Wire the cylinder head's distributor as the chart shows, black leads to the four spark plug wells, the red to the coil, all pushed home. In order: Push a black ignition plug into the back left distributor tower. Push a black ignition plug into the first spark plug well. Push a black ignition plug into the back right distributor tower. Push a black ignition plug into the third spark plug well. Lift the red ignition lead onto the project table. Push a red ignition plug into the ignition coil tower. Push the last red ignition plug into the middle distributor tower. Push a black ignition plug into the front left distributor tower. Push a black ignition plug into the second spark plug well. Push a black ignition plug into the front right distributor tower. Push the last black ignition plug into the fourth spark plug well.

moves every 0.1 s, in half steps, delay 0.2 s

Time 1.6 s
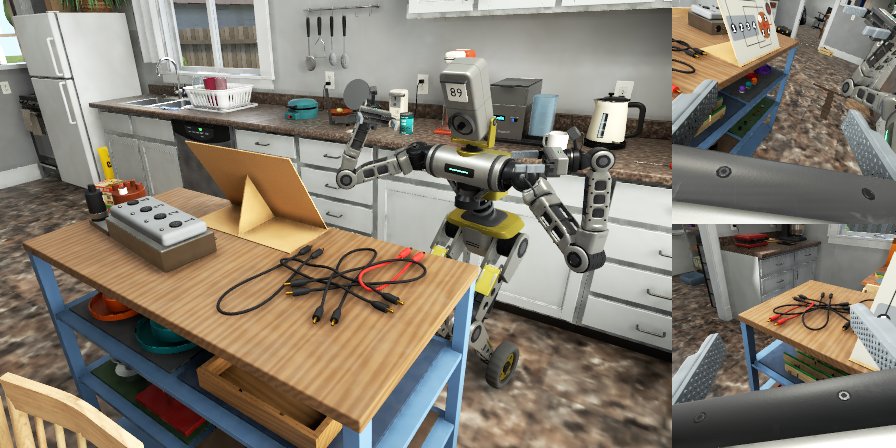C524 R535576620507507400403476492110e507640676 L624590552403507525525496597110e679659533

hold
R500498500 L500498500
R500490500e500490500 L500490500e500490500
R500480500e500480500 L500480500e500480500
R500470500e500470500 L500470500e498470502
R500462500e500462500 L500462500e498462502
R500454500e500454500 L500454500e500454500
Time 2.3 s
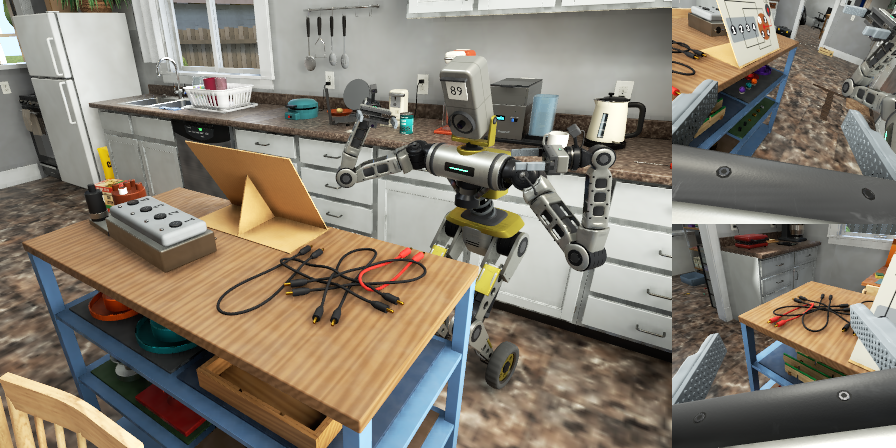C524 R535573620507507400403476492110e507637676 L624588552403507525525496597110e679656533

R500448500e498446502 L500448500e504446496
R500446500e496444502 L500446500e507444493
R500454500e498454500 L500454500e504454498
R500460500e500460500 L500460500e500460500
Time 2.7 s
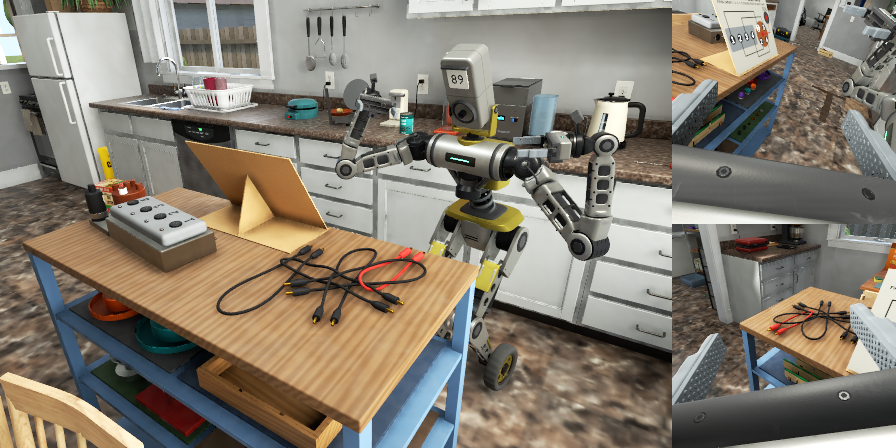C524 R535564620507507400403476492110e506628677 L624578552403507525525496597110e680646533

R500464500e502464500 L500464500e498464502
R500460500e500460500 L500460500e498460500
R500460500e500460500 L500460500e498460500
R500458500e500458500 L500458500e500458500
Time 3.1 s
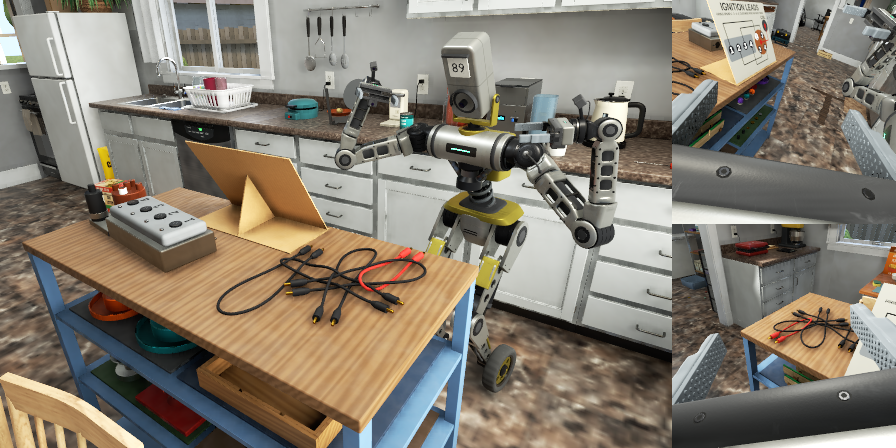C524 R535554620507507400403476492110e506618677 L624569552403507525525496597110e680637533

R500460500e500460500 L500460500e500460502
R500458500e500458500 L500458500e500458500
R500460500e500460500 L500460500e498460500
R500458500e500458500 L500458500e500458500
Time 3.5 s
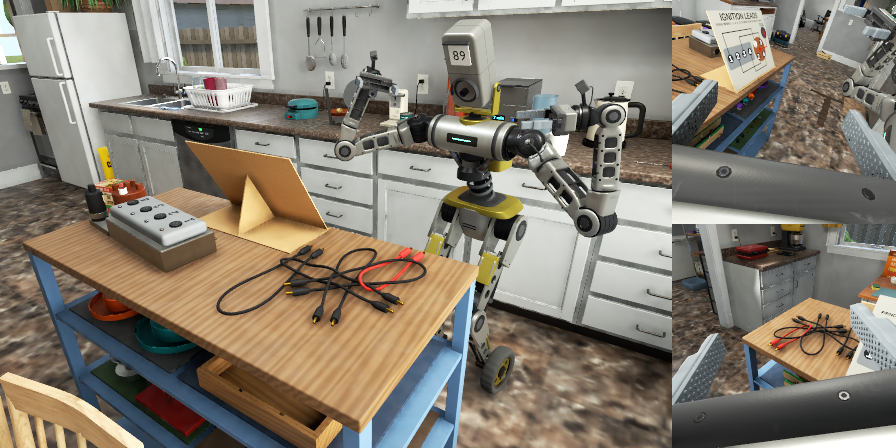C524 R535545620507507400403476492110e506609677 L624560552403507525525496597110e680628533

R500458500e500458500 L500458500e500458500
R500456500e500456500 L500458500e502458500
R500462500e500462500 L500462500e498462502
R500460500e500460500 L500460500e498460500
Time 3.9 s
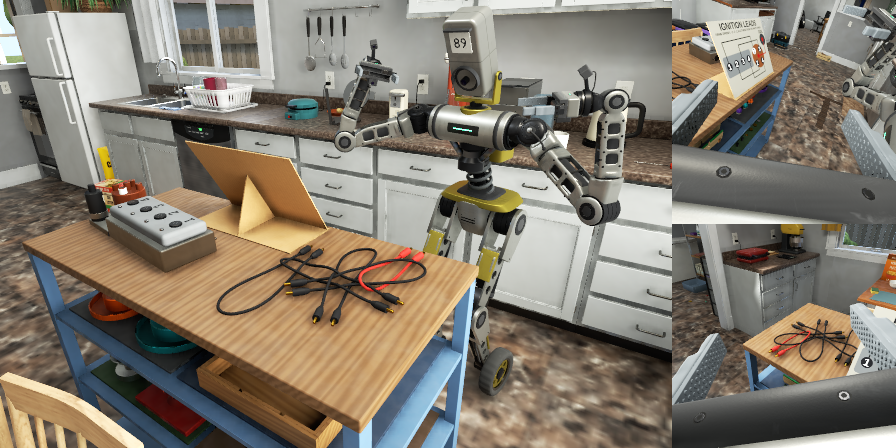C524 R535536620507507400403476492110e506600677 L624551552403507525525496597110e680619533

R500460500e500462498 L500460500e498460500
R500458500e500458500 L500458500e502458500
R500460500e500460500 L500458500e502458500
R500460500e500460500 L500460500e500460500
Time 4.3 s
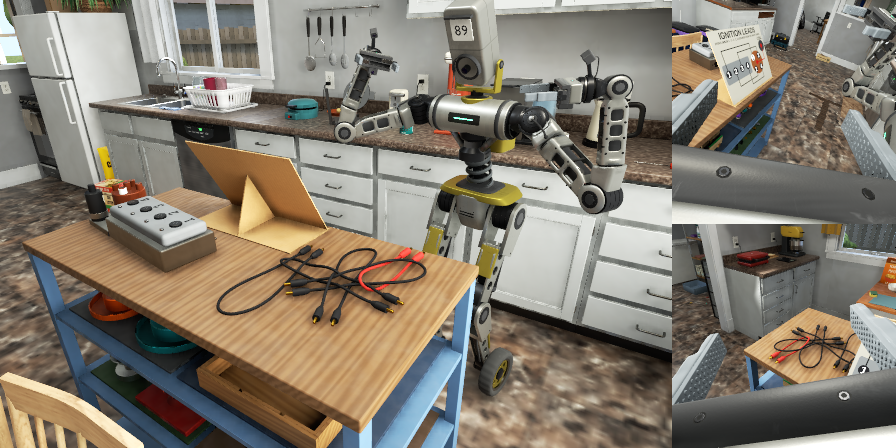C524 R535527620507507400403476492110e506591677 L624542552403507525525496597110e680610533

R500462500e500462500 L500462500e498464502
R500468500e504470498 L500468500e494470505
R500478500e504480498 L500478500e493478507
R500488500 L500488500e496490504
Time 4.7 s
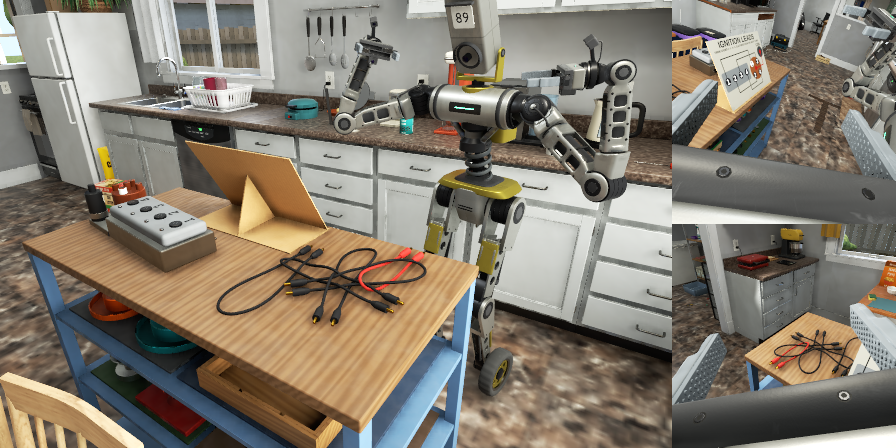C524 R535519620507507400403476492110e506583677 L624534552403507525525496597110e680602533

L500496500e500496500
hold
hold
hold
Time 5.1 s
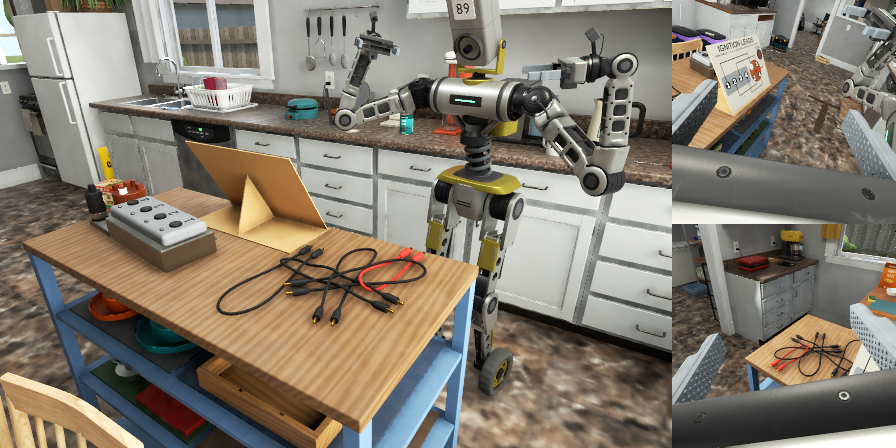C524 R535516620507507400403476492110e507580676 L624531552403507525525496597110e679599534

hold
B501500503
B503500511
B506500522
B509500535
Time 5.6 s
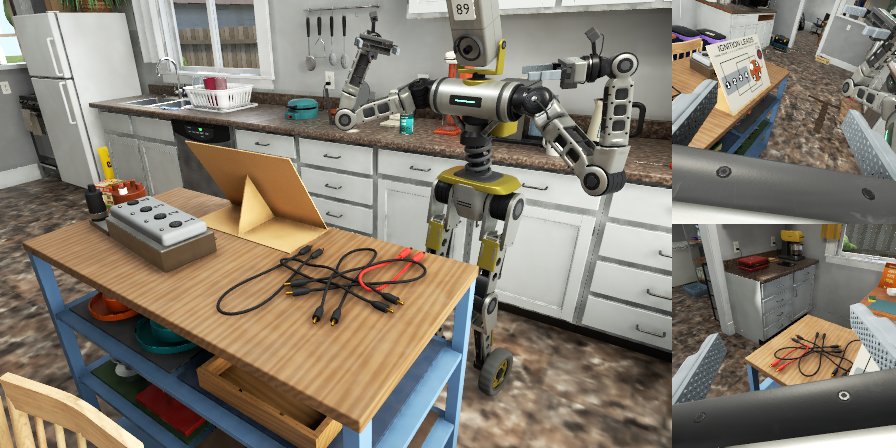C524 R535516620507507400403476491110e507580676 L624531552403507525525496597110e679599534

B512501546
R502500498 L502500500 B514501555
B516501563
R500500498 B518501570
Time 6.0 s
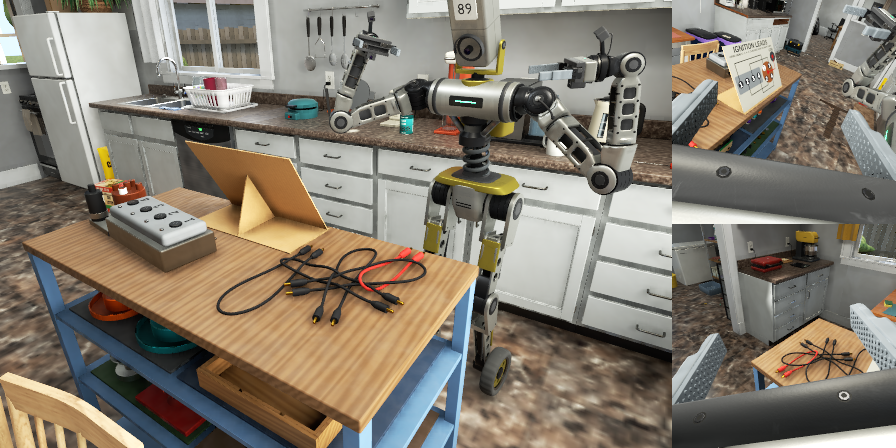C524 R534516609516507402405476482110e501580662 L630531550401507515515496599110e687599537

B519501575
R500500498 B520501578
B520501579
B520502578
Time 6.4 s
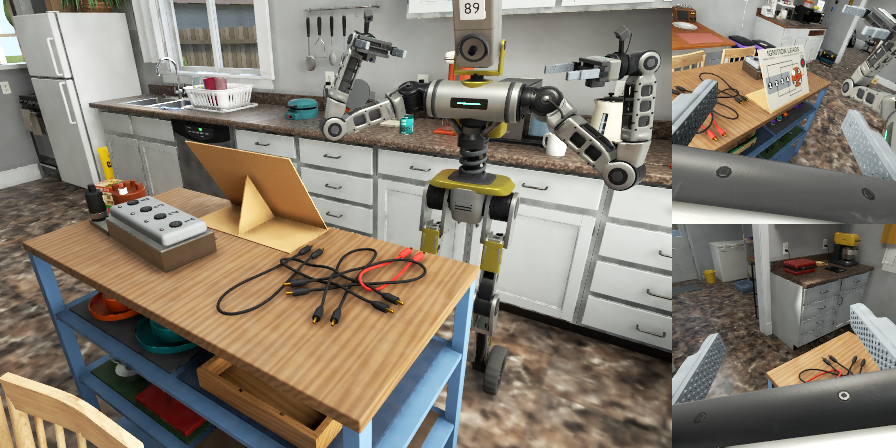C524 R538516585536507407410476463110e495580631 L644531547400507495495496600110e702599546

B519502574
B518501569
B516501563
B514501555
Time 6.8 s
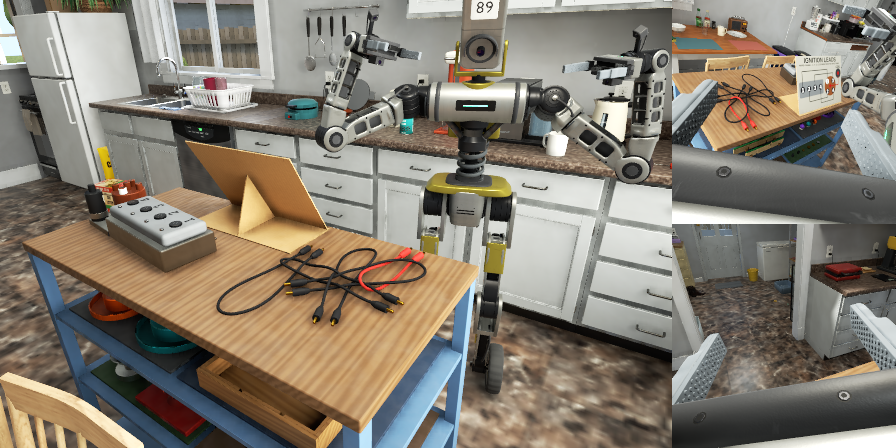C524 R548516560557507418421476443110e495580594 L659531547404507472472496596110e716599559

B512500545
B509500534
L498500500 B506500522
R498500502 B503500510
